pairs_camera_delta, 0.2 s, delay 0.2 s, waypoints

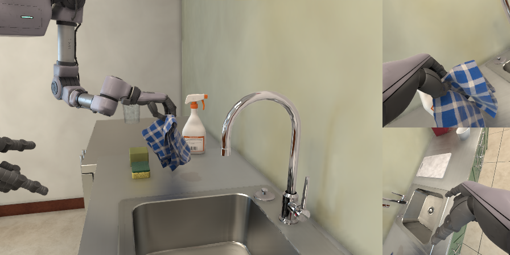R -289 75 553, 58 28 76, 42 70 -58, 71, tips 15 -12 123, 26 103 125, 5 43 74, -11 40 66, -27 38 60. L -80 -27 1092, 47 81 35, -84 53 -10, 0, tips 17 -44 121, 22 -59 126, 5 -58 126, -11 -51 122, -29 -51 109. Base. Camera 458, 0 -97 -25

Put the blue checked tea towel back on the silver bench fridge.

R: position x=+0 y=+0 z=+1 rotation rx=+0.0 ry=+0.1 rz=+0.0 grip=-1 thumb thumb_x=+0 thumb_y=+0 thumb_z=+0 index index_x=+0 index_y=+1 index_z=+0 middle middle_x=+0 middle_y=+0 middle_z=+0 ring ring_x=+0 ring_y=+0 ring_z=-1 little little_x=+0 little_y=+0 little_z=-1 | L: position x=-22 y=-32 z=+29 rotation rx=-0.2 ry=-0.3 rz=+0.5 thumb thumb_x=+2 thumb_y=-21 thumb_z=-10 index index_x=-2 index_y=+21 index_z=-9 middle middle_x=+0 middle_y=+10 middle_z=-5 ring ring_x=+0 ring_y=+0 ring_z=+0 little little_x=-1 little_y=+0 little_z=+0 | base forward=+0 left=+0 turn_left=+0.0
